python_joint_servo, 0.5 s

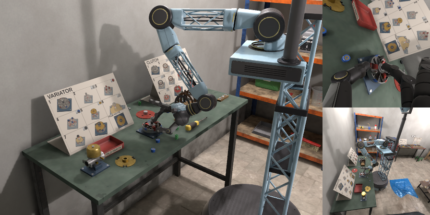R joints -8 85 23 135 8 -100 20, 504 244 67, 84 21 -50, 53 -53 66, 32, tips 0 -29 176, 30 121 160, 0 27 178, -30 124 157. Torso joints 737. Camera -128 1570 832, 38 -82 -42, -91 -42 0
arm.servo_j([-0.135, 1.489, 0.400, 2.353, 0.139, -1.748, 0.343])
arm.gripper.move(0.032)
arm.move_thumb(0.000, -0.029, 0.176)
arm.move_index(0.030, 0.121, 0.160)
arm.move_middle(0.000, 0.027, 0.178)
arm.move_ring(-0.030, 0.124, 0.157)
torso.move(0.737)

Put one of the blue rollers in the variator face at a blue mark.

arm.servo_j([-0.069, 1.294, 0.433, 2.454, -0.091, -1.337, 0.433])
arm.gripper.move(0.031)
arm.move_thumb(0.000, -0.028, 0.176)
arm.move_index(0.030, 0.125, 0.156)
arm.move_middle(0.000, 0.026, 0.178)
arm.move_ring(-0.030, 0.124, 0.158)
torso.move(0.738)
